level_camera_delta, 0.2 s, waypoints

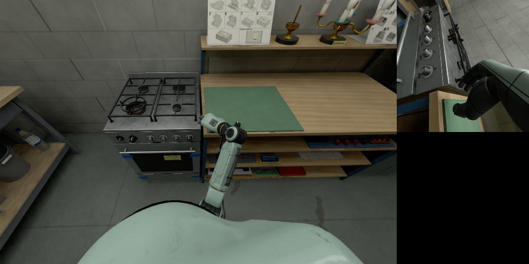R 58 613 561, 4 78 62, -80 -34 49, 43, tips 19 25 149, 31 87 150, 8 88 150, -13 48 79. Base. Head -29 50. Camera 1531, 0 77 64, 100 0 0

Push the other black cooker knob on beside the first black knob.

R554495507487497499500t500500500i500500500r500500500 B500500500
